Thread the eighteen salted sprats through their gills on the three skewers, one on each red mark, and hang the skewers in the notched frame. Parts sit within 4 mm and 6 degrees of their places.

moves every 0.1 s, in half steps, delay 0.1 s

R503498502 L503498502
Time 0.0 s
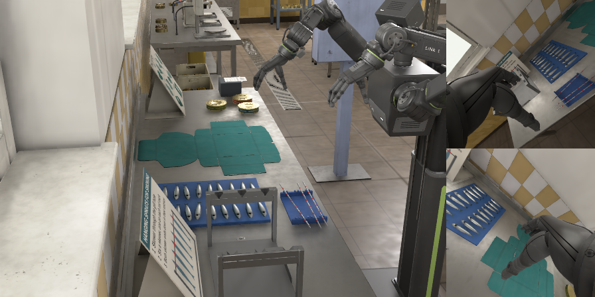C523 R536643715500600500400500493081t513490603i518589604m503590605r489590602l476588586e592593786 L583624616500600500600500507080t513510603i518411604m503410605r489410602l476412586e676604624

Lt506497501i500497499m500499500
Lt531478501i501492497m500492499r500497499
Lt548452489i503480488m500478494r499490496l498496498
Lt541431472i504474481m500472489r497477488l495492494
Lt508427461i504477481m500476487r496474483l492487489
Lt487449470i502487487m500483487l492488488
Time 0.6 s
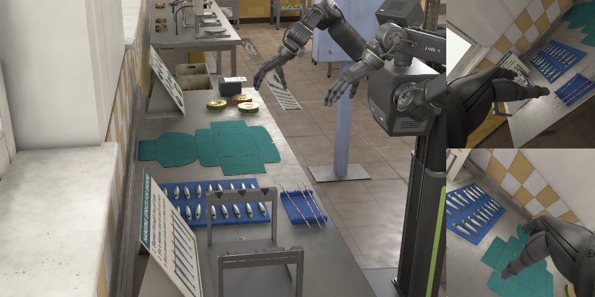C523 R536643715500600500400500493081t513490603i518589604m503590605r489590602l476588586e592593786 L583624616500600500600500507062t563466594i520394595m503389600r488398597l474409584e676604624

Li501496496m500492493r499493494l495495494
Lt491492496i500501501m500498497
Li499515508m501510507r500503503l499499499
Lt501502501i498534509m501530513r501520511l501507504
Lt501502502i498542500m501546507r503539510l504523507
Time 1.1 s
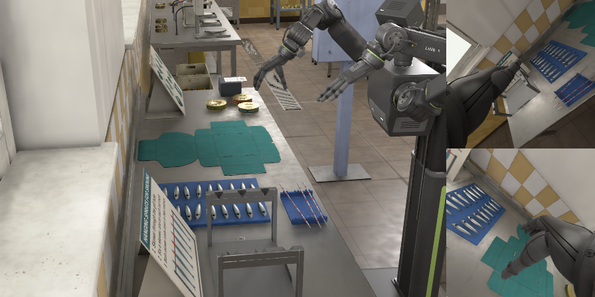C523 R536643715500600500400500493081t513490603i518589604m503590605r489590602l476588586e592593786 L583624616500600500600500507021t551415564i522388590m503377591r486381586l467401577e676604624

Lt503503502i499531493m500541497r503542502l505535502
Lt503503501m500524493r502530494l504529496
Lt502502501
Lm500503498r500505497
Lm500501499r500503498l501503497
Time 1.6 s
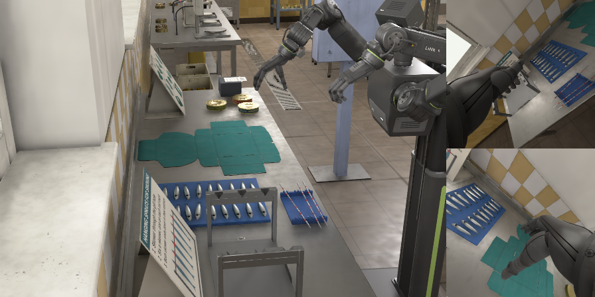C523 R536643715500600500400500493081t513490603i518589604m503590605r489590602l476588586e592593786 L583624616500600500600500507000t553419567i520432589m504428594r489432591l473439579e676604624

hold
Ri501500500r500491501l500498501 Lr500501499
Rm501500500r500464495l502480506
Ri502500500m502500500r502447472l505455497
Rr502458456l506449473
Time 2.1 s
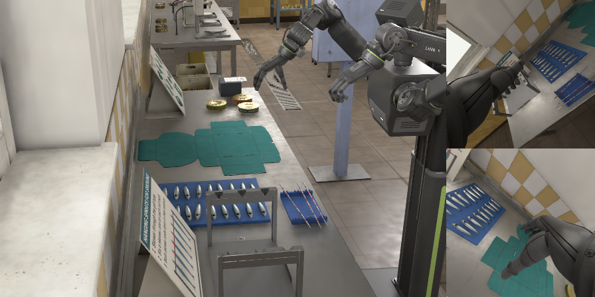C523 R536643715500600500400500493081t513490603i518589604m504590605r489575603l477581589e592593786 L583624616500600500600500507000t554419567i520432589m504429593r489434589l474442576e676604624

Rr502482464l503470461
Rl501491470
Rl500500489
Rr500501496l501500496
R502494504 L502494504
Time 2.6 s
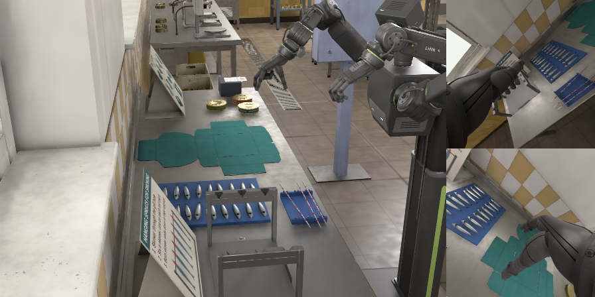C523 R536643715500600500400500493081t513489603i520589604m505590605r491533559l482532553e592593786 L583624616500600500600500507000t554419567i520432589m504429593r489434589l474442576e676604624

R502482504r500500498e498484499 L502482504e498484499
R502466504e498466499 L502464504e498466499
R503446502e500450497 L503446502e498450499
R503434502e500444497 L503432502e494440501
R503430502e500442497 L503430502e494440501
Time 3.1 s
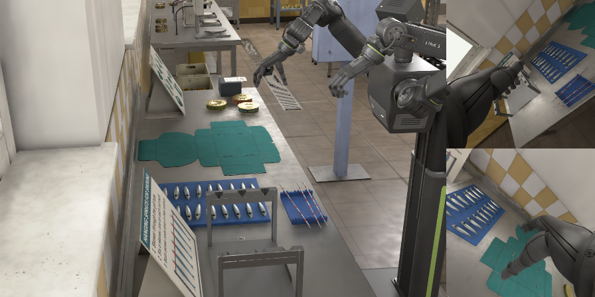C523 R536638715500600500400500493081t513489603i520589604m505590605r492533556l482532551e592589786 L583620616500600500600500507000t554419567i520432589m504429593r489434589l474442576e676600624

R502436501e500444497 L502436504e497440500
R500442503e500444497 L502440504e498442499
R500442503e498444499 L500442503e498444499
R502442504e498444499 L502442501e498444499
R503446502e498444499 L503446502e500446497
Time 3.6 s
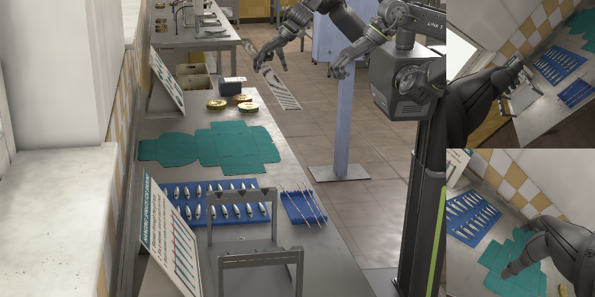C523 R536626715500600500400500493081t513489603i520589604m505590605r492533556l482532551e592577786 L583607616500600500600500507000t554419567i520432589m504429593r489434589l474442576e676588624

R503458502e497450498 L503458502e502450497
hold
hold
L502494504
hold
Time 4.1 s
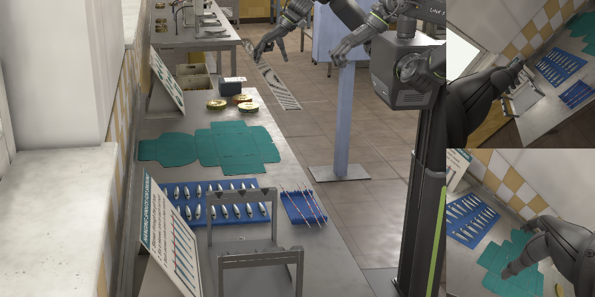C523 R536618715500600500400500493081t513489603i520589604m505590605r492533556l482532551e592569786 L583600616500600500600500507000t554419567i520432589m504429593r489434589l474442576e676580624

hold
hold
B500501500
B501506503
B502514507
B502523511
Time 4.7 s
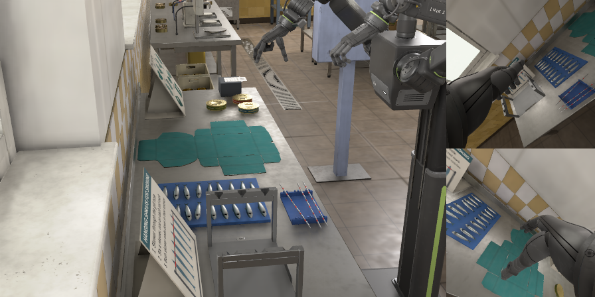C523 R536618714500600500400500493081t513489603i520589604m505590605r492533556l482532551e592569785 L583599615500600500600500507000t554419567i520432589m504429593r489434589l474442576e676579623

B503532515
B504540519
B505547522
B505552524
B505555525
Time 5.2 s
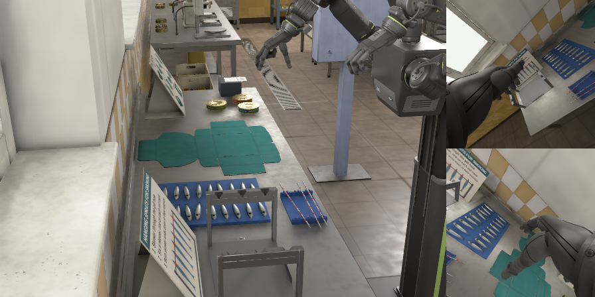C523 R537618687500600500401500487081t513489603i520589604m505590605r492533556l482532551e588569761 L590599591500600500599500513000t554419567i520432589m504429593r489434589l474442576e683579605

B505556526
B505555526
B505554525
B505550524
B504545521
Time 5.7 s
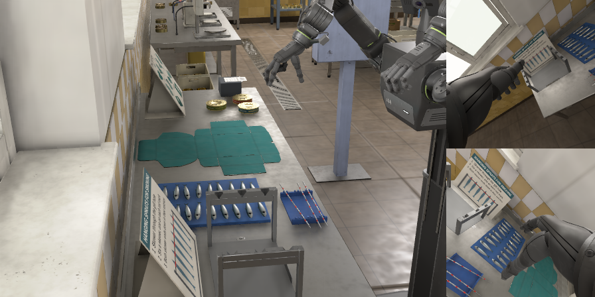C523 R543618644500600500403500477081t513489603i520589604m505590605r492533556l482532551e586569724 L605600554500600500597500523000t554419567i520432589m504429593r489434589l474442576e696579577

B504539518
B503531514
B502522511
B501513506
hold
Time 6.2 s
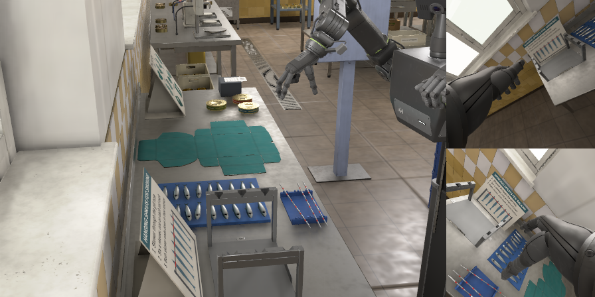C523 R549618617500600501404500471081t513489603i520589604m505590605r492533556l482532551e587569700 L616600530500600501596500529000t554419567i520432589m504429593r489434589l474442576e705579560

hold
hold
hold
hold
hold
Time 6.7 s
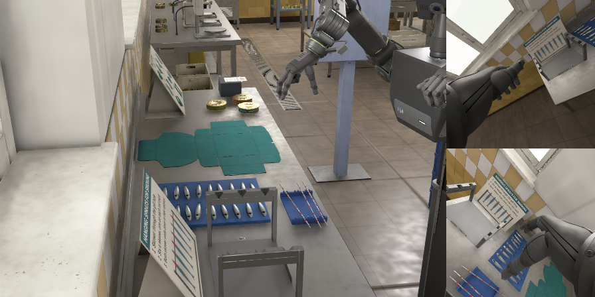C523 R548618617500600500404500471081t513489603i520589604m505590605r492533556l482532551e587569698 L616599531500600500596500529000t554419567i520432589m504429593r489434589l474442576e706579559

hold
hold
hold
hold
hold
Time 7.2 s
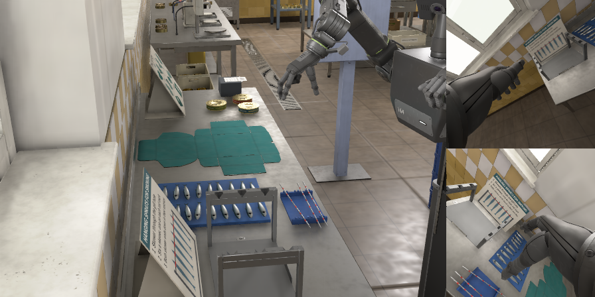C523 R549618616500600500404500471081t513489603i520589604m505590605r492533556l482532551e587569698 L617599530500600500596500529000t554419567i520432589m504429593r489434589l474442576e706579559

hold
hold
R503502502498498499500
R504510501496492495500e481516506
R508520496494484488500e465532515
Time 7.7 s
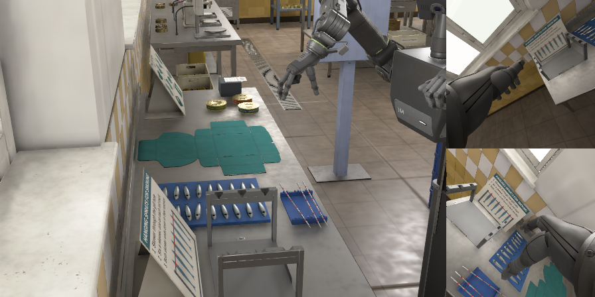C523 R549619616500600500405500470081t513489603i520589604m505590605r492533556l482532551e586569698 L617599530500600500596500529000t554419567i520432589m504429593r489434589l474442576e706579559

R509528491490476483500e448552522
R507536490483468479500e435570533
R502538494477464477500e426592543
R494538501470462477500e422612555
R482538515464462478500e423634568
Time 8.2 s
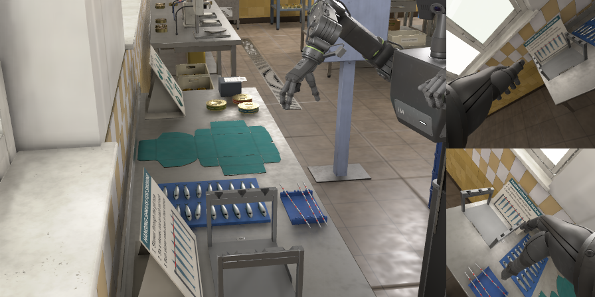C523 R550624613512599494411508455081t513489603i520589604m505590605r492533556l482532551e577579703 L617599530500600500596500529000t554419567i520432589m504429593r489434589l474442576e706579559

R465536532459466481500e431650578
R443540553455472488500e445668593
R422544580453482494500e466676605
R402554609454492502500e488682616
R387566641460504511500e515674622
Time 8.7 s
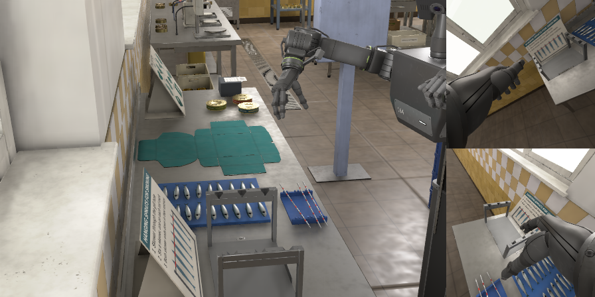C523 R543632618527592472425502434081t513489603i520589604m505590605r492533556l482532551e564608719 L617599530500600500596500529000t554419567i520432589m504429593r489434589l474442576e706580559

R381578671469514520500e540662628
R385586696480522525500e563646630
R397590714493526531500e578618625
R412588724506530536500e591592622
R431580725517530539500e595564612
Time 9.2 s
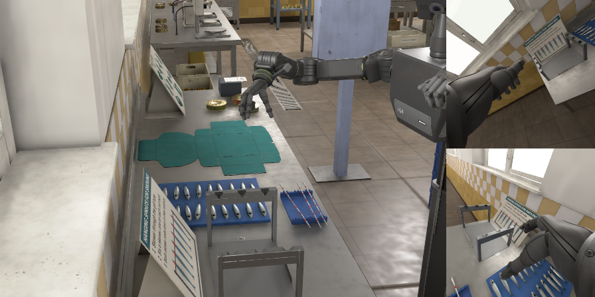C523 R520646650513587452421479442081t513489603i520589604m505590605r492533556l482532551e571639744 L616599530500600500596500529000t554419567i520432589m504429593r489434589l474442576e706580558

R449568716525526537500e593540601
R465552697532522535500e586520587
R476538674534518531500e574504572
R486524646535514527500e562498555
R493514615531510522500e548490543
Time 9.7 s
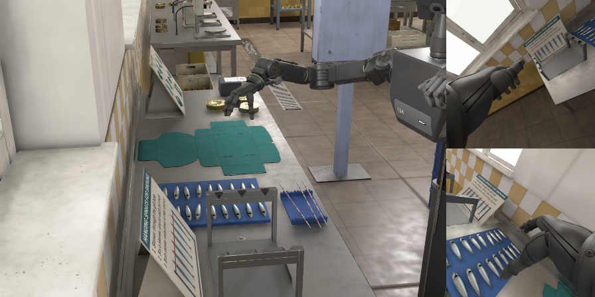C523 R508659692483592465419467452081t513489603i520589604m505590605r492533556l482532551e589648764 L617599530500600500596500529000t554419567i520432589m504429593r489434589l474442576e706580558

R498506584526506516500e534488531
R501502552518504510500e521490519
R501500527e510494510
Re503500502
R502500504
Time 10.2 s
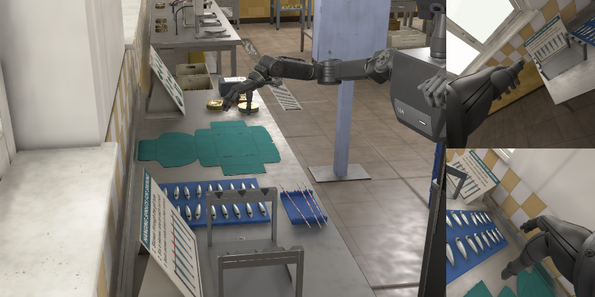C523 R507661709471594481420466450081t513489603i520589604m505590605r492533556l482532551e596646771 L617599530500600500596500529000t554419567i520432589m504429593r489434589l474442576e706580558

hold
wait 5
R504498501
hold
hold
hold
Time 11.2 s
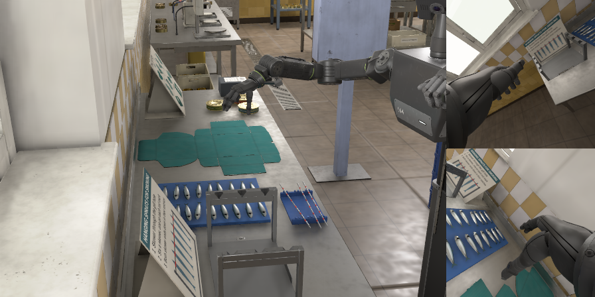C523 R507661709471594482420466450081t513489603i520589604m505590605r492533556l482532551e597646771 L616599530500600500596500529000t554419567i520432589m504429593r489434589l474442576e706580558

hold
R502498501 L503502500
L505512493504496501500
L508530486512492504500e505526482
L507556476521486505500e508552467
L502586472531482507500e507578451
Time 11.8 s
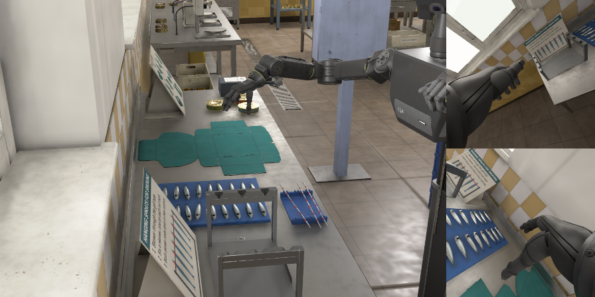C523 R507661709471594482420466450081t513489603i520589604m505590605r492533556l482532551e597646771 L617602529499600504595500532000t554419567i520432589m504429593r489434589l474442576e706581558

L488614475540478506500e499600438
L466638489547478503500e483618430
L437656517550482501500e461634424
L403662552551488497500e430644422
L370658595548496494500e396638425
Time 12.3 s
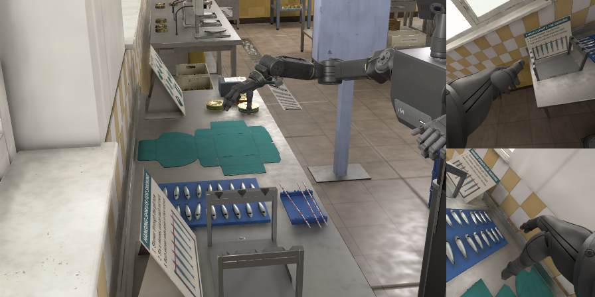C523 R507661709471594482420466450081t513489603i520589604m505590605r492533556l482532551e597646771 L611627527493594533590491544000t554419567i520432589m504429593r489434589l474442576e705601546

L344640643538504490500
Re500502500 L332616685528512488500e327600450
L334588721514520488500e303568467
L347560744498524489500e287528490
Re500500500 L371538751481526492500e283486514
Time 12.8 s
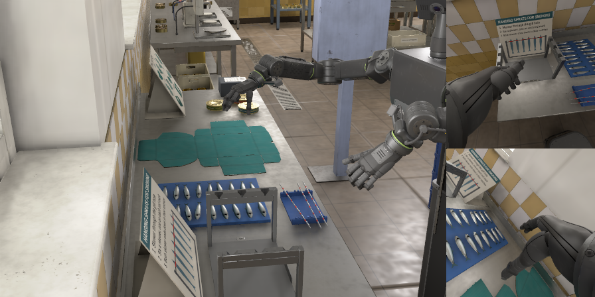C523 R507661709471594482420466450081t513489603i520589604m505590605r492533556l482532551e597646771 L580653558503584554590475535000t554419567i520432589m504429593r489434589l474442576e678625533

L401524743468524497500e294450537
L430518719459522503500e311420558
L456514686453520508500e336402574
L475514648451516514500e366392584
L487512610451512517500e396392586
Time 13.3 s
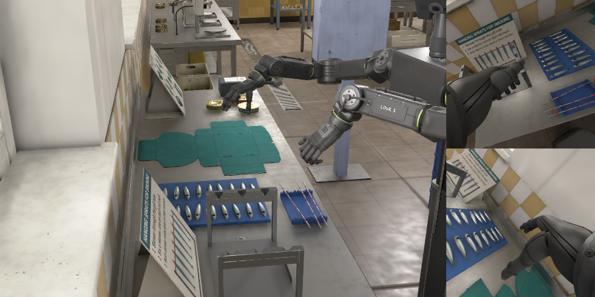C523 R507661709471594482420466450081t513489603i520589604m505590605r492533556l482532551e597645771 L562658602512594532595480525000t554419567i520432589m504429593r489434589l474442576e638616540

L492510578455510520500e422398584
L496508551461506517500e445410576
L498506530470504515500e461432563
L500504517479504510500e476454544
L501502506488502506500
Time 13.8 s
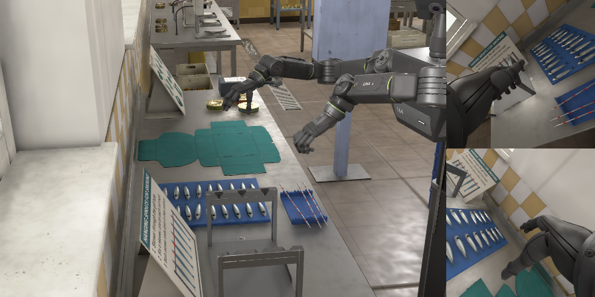C523 R507661709471594482420466450081t513489603i520589604m505590605r492533556l482532551e597646771 L560661615502600504597497523000t554419567i520432589m504429593r489434589l474442576e622597555

hold
hold
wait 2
L503498500
hold
hold
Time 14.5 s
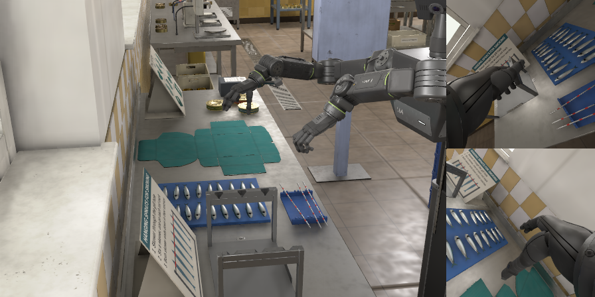C523 R507661709471594482420466450081t513489603i520589604m505590605r492533556l482532551e597646771 L560661616500600500597500523000t554419567i520432589m504429593r489434589l474442576e621594558

L507498497
hold
hold
L504498498
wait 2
L503512500
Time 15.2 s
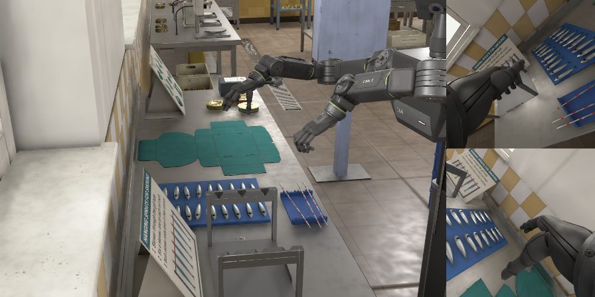C523 R507661709471594482420466450081t513489603i520589604m505590605r492533556l482532551e597646771 L560661616500600500597500523000t554419567i520432589m504429593r489434589l474442576e621594558

L503530500
L503564500
L502592497e471550504
L504618498e464564506
L504630498e463574508
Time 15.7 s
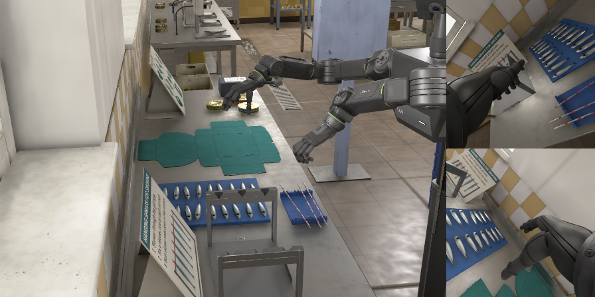C523 R507661709471594482420466450081t513489603i520589604m505590605r492533556l482532551e597646771 L560671616500600500597500523000t554419567i520432589m504429593r489434589l474442576e618599558

L503636500e461582514
L503638500e464588516
L506634499e470590515
L506628499499500502500e474588516
L504602498e481574513
